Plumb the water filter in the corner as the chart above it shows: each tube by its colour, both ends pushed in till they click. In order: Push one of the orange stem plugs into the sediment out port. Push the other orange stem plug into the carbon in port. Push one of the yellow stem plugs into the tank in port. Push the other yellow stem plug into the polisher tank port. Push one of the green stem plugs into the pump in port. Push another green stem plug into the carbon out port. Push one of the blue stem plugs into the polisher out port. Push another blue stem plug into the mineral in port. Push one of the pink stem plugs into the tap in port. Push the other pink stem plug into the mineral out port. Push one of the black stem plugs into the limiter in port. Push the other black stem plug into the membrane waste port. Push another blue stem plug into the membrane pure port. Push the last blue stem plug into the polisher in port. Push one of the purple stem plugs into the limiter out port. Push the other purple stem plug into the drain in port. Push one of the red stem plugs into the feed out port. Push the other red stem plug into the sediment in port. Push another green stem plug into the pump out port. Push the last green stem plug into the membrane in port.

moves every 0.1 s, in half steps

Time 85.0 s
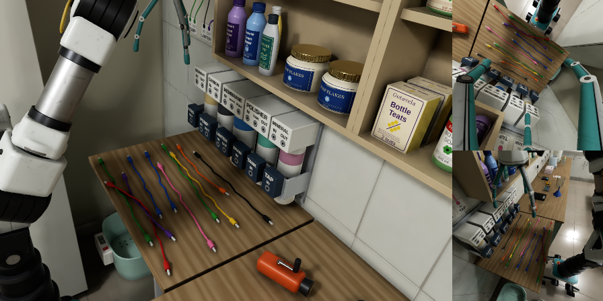C533 R463583504500600500444500583175t500404700i583548700m417548700e444539419

R496498500
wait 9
R497496501t500506500i495497500m505497500
R497494501t500512500i490494500m510494500e509508505
Rt500511500i490494500m510494500e510508506
Rt500511500i491495500m509495500
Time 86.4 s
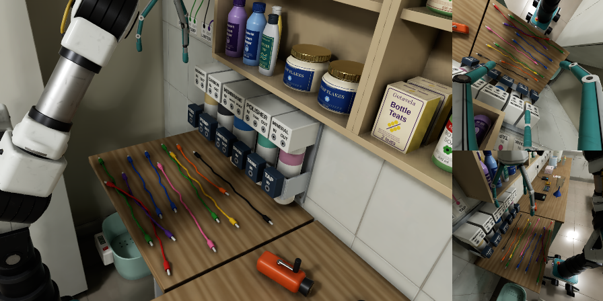C533 R463582504500600500444500583156t500415700i573542700m427542700e445539419

R496496500t500511500i490495500m510495500
Rt500511500i491495500m509495500
Rt500511500i491495500m509495500
Rt500511500i491494500m509494500
